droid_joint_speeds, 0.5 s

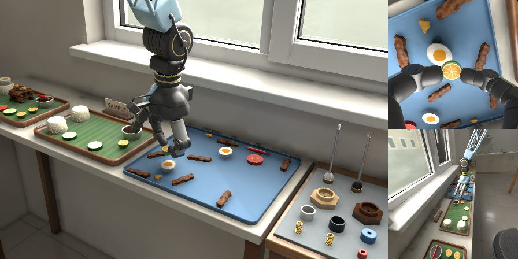R joints 33 49 10 105 -10 26 -77, 660 -258 854, 4 5 -100, 50 87 6, 21, tips 0 -25 158, 30 116 164, 0 19 160, -30 116 164. Torso joints 586. Camera -68 -688 1336, 80 39 -45, 45 -89 2

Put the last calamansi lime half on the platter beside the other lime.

[-0.47, -0.14, -0.16, 0.31, 0.06, -0.19, 0.33, 0.88, 0.000, 0.000, 0.000, 0.000, 0.000, 0.000, 0.000, 0.000, 0.000, 0.000, 0.002, -0.002, -0.002]
